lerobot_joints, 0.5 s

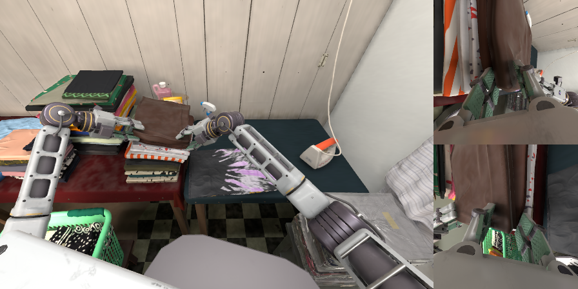R joints 50 -2 -55 75 -117 59 61, 580 279 970, 11 78 -62, -9 -61 -79, 53. L joints -4 37 33 111 -102 85 47, 532 473 1016, 62 -49 -62, 47 -39 79, 40. Torso joints 370. Camera 105 25 1458, 69 18 -70, 26 -97 0
{"right_j1.pos": 49.6, "right_j2.pos": -1.9, "right_j3.pos": -55.4, "right_j4.pos": 75.4, "right_j5.pos": -117.0, "right_j6.pos": 58.9, "right_j7.pos": 61.5, "right_grip.pos": 47, "left_j1.pos": -4.4, "left_j2.pos": 37.1, "left_j3.pos": 32.9, "left_j4.pos": 110.5, "left_j5.pos": -101.7, "left_j6.pos": 84.5, "left_j7.pos": 47.0, "left_grip.pos": 36, "t1.pos": 370.1}

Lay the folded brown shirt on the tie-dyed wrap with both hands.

{"right_j1.pos": 50.9, "right_j2.pos": -1.9, "right_j3.pos": -54.9, "right_j4.pos": 76.5, "right_j5.pos": -116.9, "right_j6.pos": 60.4, "right_j7.pos": 63.0, "right_grip.pos": 40, "left_j1.pos": -3.3, "left_j2.pos": 37.4, "left_j3.pos": 33.3, "left_j4.pos": 111.0, "left_j5.pos": -101.4, "left_j6.pos": 85.9, "left_j7.pos": 48.0, "left_grip.pos": 27, "t1.pos": 370.0}
